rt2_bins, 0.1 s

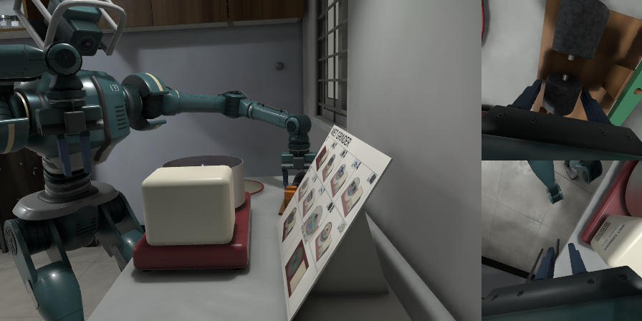R 325 -180 229, -1 1 -100, 26 97 1, 26. L 464 467 35, 1 -1 -100, 91 41 1, 76. Base. Camera 1026 -546 379, -61 77 -20, 79 61 -5

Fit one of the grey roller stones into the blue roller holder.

0 128 128 128 128 128 128 194 128 128 128 127 128 128 155 128 128 128
